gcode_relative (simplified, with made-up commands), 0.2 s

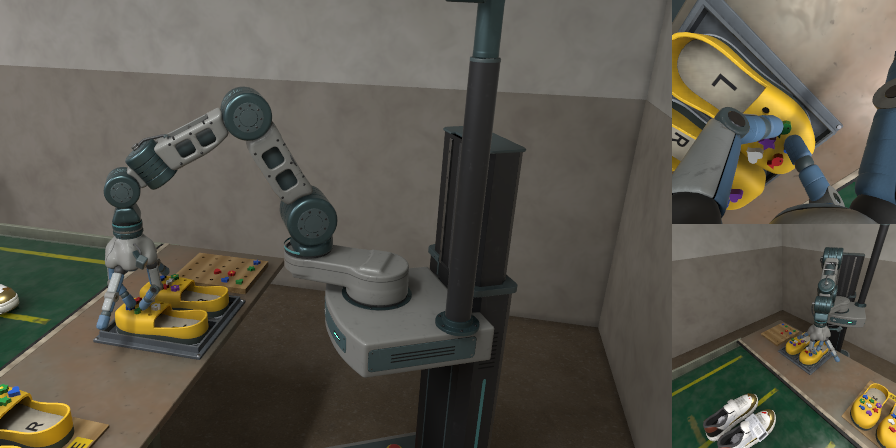R 579 -86 77, 0 0 -100, 88 -47 0, 10, tips 0 -15 157, 124 0 139, 0 14 157, -124 0 138. Base. Camera 451 1114 722, -24 -90 -37, -97 25 2

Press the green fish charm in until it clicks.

G91 G1 X0.0 Y0.0 Z0.0 A0.0 B0.0 C0.0 S1.4
M100 (thumb) 0.0 1.6 0.0
M100 (middle) 0.0 -1.3 0.0
